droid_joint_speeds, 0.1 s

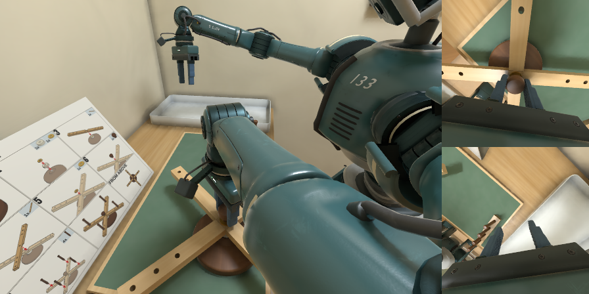R joints 97 37 -74 56 -85 105 -30, 581 -288 230, 0 21 -98, 78 -61 -13, 54. L joints 115 55 -114 127 -80 79 -72, 355 206 114, 0 0 -100, 64 -77 0, 34. Torso joints 376. Base. Camera 314 478 474, 15 -81 -57, -99 -16 -2

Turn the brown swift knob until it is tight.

[0.00, -0.01, 0.00, -0.01, 0.00, 0.00, 0.00, 0.51, 0.00, 0.02, 0.01, 0.03, -0.04, -0.01, -2.06, 0.78, -0.002, 0.000, 0.000, 0.00]
